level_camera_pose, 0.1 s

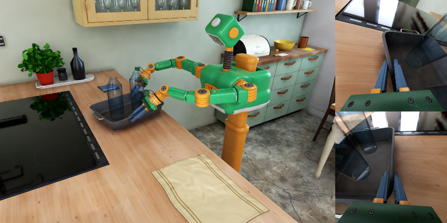R -222 617 1385, -52 60 -61, -64 20 74, 12. L -177 618 1095, -77 61 -20, -49 -36 79, 15. Camera 669, 1 47 89, 100 -1 0
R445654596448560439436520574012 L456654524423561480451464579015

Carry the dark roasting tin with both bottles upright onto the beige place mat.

R445649596448559439436520574001 L456649523421559482454463581000
